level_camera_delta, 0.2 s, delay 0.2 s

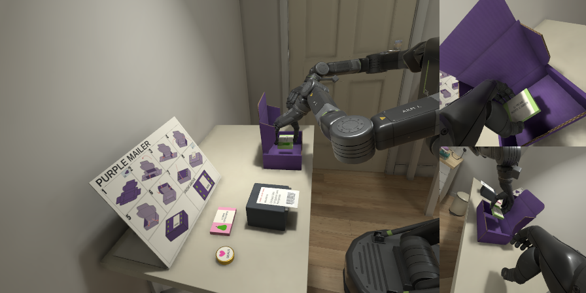R 317 440 1128, -30 94 -17, -72 -34 -61, 55, tips 14 12 125, 21 82 126, 4 82 126, -12 82 121, -27 84 109. L 201 468 906, 0 100 -1, 96 0 -30, 53, tips 15 -12 124, 21 -80 126, 4 -80 126, -13 -80 122, -27 -76 109. Base. Camera 1382, -7 45 89, 99 14 0

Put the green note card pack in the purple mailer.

R500500500500500500501t500500500i500500500m500500500r500500500l500500500 L497515501500500500485t501486499i500507499m500504499r500502500l500500500 B500500500
